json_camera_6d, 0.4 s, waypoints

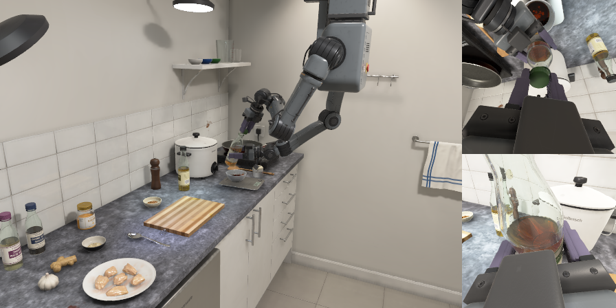R 5 -12 1959, -99 -1 12, 11 -51 85, 68. L 75 -126 1880, -39 76 51, -79 1 -61, 31. Base. Camera 708, 1 -96 -28
{"right": {"position": [0.005, -0.012, 1.959], "rotation": [-0.055, -0.859, -0.509, 0.111, -0.512, 0.852], "gripper": 0.068}, "left": {"position": [0.075, -0.126, 1.880], "rotation": [0.473, 0.646, -0.599, -0.789, 0.009, -0.614], "gripper": 0.031}, "base": [0.000, 0.000, 0.000]}

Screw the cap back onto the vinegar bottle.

{"right": {"position": [0.005, -0.013, 1.959], "rotation": [-0.054, -0.859, -0.509, 0.111, -0.512, 0.852], "gripper": 0.058}, "left": {"position": [0.073, -0.121, 1.884], "rotation": [0.480, 0.636, -0.604, -0.790, 0.014, -0.613], "gripper": 0.000}, "base": [0.000, -0.001, 0.000]}
